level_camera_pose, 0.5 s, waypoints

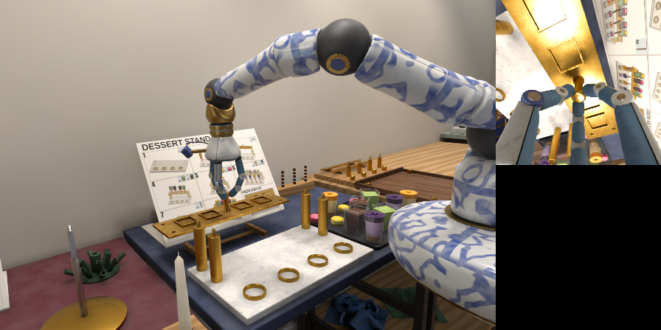R -69 258 836, 0 100 1, 26 -1 96, 15, tips 0 -15 146, 14 8 146, -14 8 146. Base. Camera 399, -1 22 98, 100 4 0
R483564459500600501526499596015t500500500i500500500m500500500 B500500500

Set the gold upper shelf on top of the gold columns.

R498540446501600500525499597016t500525484i470483476m531482476
